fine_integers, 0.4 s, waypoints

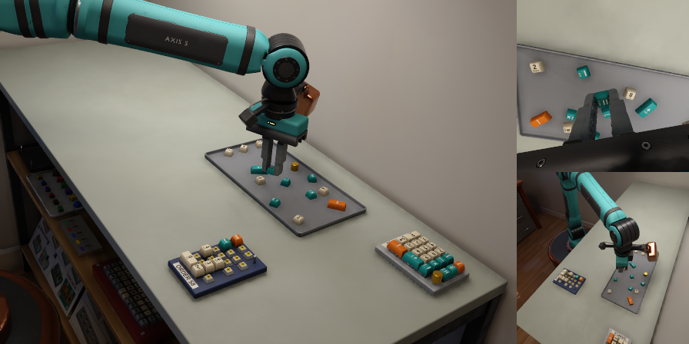R 696 -308 73, 0 0 -100, -50 86 0, 17. Camera 138 -1164 658, 45 73 -51, 87 -48 8
69617,-30846,7304,-8215,30312,38,1665

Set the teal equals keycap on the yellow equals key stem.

63428,-38179,7400,5265,30959,-27,0
